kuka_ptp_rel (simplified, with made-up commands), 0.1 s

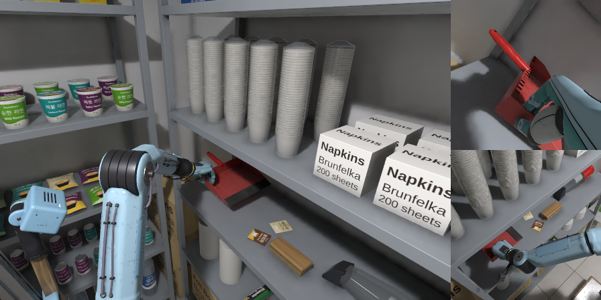R joints -45 18 3 104 100 -35 -79, 765 357 109, 35 5 -93, 93 12 36, 0, tips 16 36 123, 21 49 125, 5 48 123, -13 46 121, -27 48 109. Torso joints 497. Camera 229 -498 741, 54 72 -43, 80 -60 1

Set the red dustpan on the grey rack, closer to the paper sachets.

PTP_REL {A1 0.13, A2 -0.39, A3 -0.05, A4 0.87, A5 -0.25, A6 0.36, A7 0.08}
